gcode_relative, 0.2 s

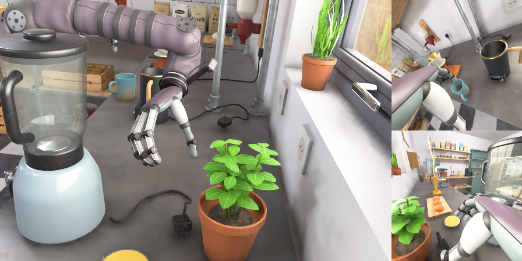R 419 -749 1056, -14 -63 -77, -98 -5 21, 84, tips 15 -8 139, 21 92 141, 4 91 141, -12 92 136, -28 94 121. L 554 -111 1113, 0 0 -100, -100 0 0, 114, tips 15 24 137, 21 -109 141, 4 -109 141, -13 -110 136, -28 -111 118. Camera 66 -1204 1390, 60 67 -44, 77 -64 7

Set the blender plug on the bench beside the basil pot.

T1 G91 G1 X5.1 Y13.3 Z16.2 A0.0 B0.0 C0.0 S85.0
